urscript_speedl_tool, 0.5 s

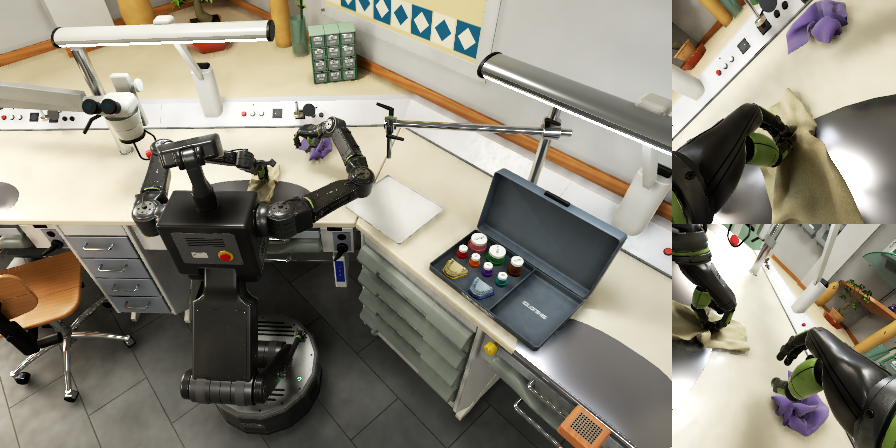R -209 1114 1551, -29 94 19, -78 -35 52, 28, tips 15 25 124, 24 68 125, 6 68 125, -10 40 66, -21 39 60. L -385 1218 1468, 1 100 2, -10 2 -100, 0, tips 19 -47 121, 24 -59 126, 7 -52 123, -10 -43 56, -22 -41 51. Base. Camera 1235, -4 71 70, 100 6 0

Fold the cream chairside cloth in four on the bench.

speedl(in_tool([0.000, 0.000, 0.000, 0.00, 0.00, 0.00]), a=5) # right
rq_move(181) # right
set_thumb([0.000, 0.000, 0.000]) # right
set_index([0.000, 0.000, 0.000]) # right
set_middle([0.000, 0.000, 0.000]) # right
set_ring([0.000, 0.000, 0.000]) # right
set_little([0.000, 0.000, 0.000]) # right
speedl(in_tool([0.000, 0.000, -0.023, 0.00, 0.00, 0.00]), a=5) # left
rq_move(255) # left
set_thumb([0.000, 0.000, 0.000]) # left
set_index([0.000, 0.000, 0.000]) # left
set_middle([0.000, 0.000, 0.000]) # left
set_ring([0.000, 0.000, 0.000]) # left
set_little([0.000, 0.000, 0.000]) # left
set_base([0.000, 0.000, 0.000])
